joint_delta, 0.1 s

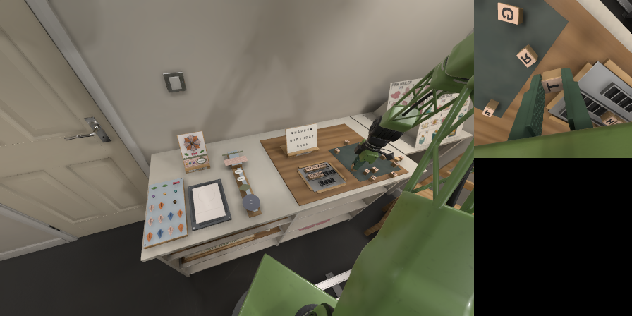R joints 0 35 115 0 30 -98, 769 -3 66, 1 0 -100, -99 -15 -1, 23. Torso joints 565. Base. Camera 8 237 687, 59 36 -73, 52 -85 0

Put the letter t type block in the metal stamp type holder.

R460484541502479376477 B500500500
